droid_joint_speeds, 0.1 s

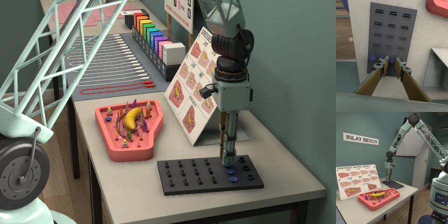R joints 62 37 115 0 27 -144, 355 -605 858, 0 0 -100, 99 -14 0, 26. Torso joints 76. Base. Camera -959 -50 1653, 87 -25 -42, -28 -96 0

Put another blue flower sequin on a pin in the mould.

[0.00, 0.07, 0.01, 0.00, -0.08, 0.00, 0.85, 0.000, 0.000, 0.000, 0.00]
